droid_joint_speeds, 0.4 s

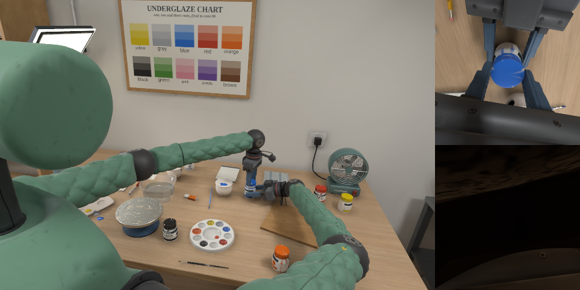R joints 67 20 -77 49 -36 60 -91, 1015 -7 779, 1 94 -34, -100 1 0, 52. L joints 77 9 -73 51 70 -93 125, 1016 -3 833, -1 0 -100, -100 8 1, 46. Torso joints 606. Base. Camera -60 -326 1501, 83 38 -40, 43 -90 2

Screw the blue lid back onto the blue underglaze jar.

[0.00, 0.00, 0.00, 0.00, 0.00, 0.00, 0.00, 0.62, 0.01, -0.02, 0.00, -0.02, 0.00, 0.00, -0.01, 0.67, 0.000, 0.000, 0.000, 0.000]
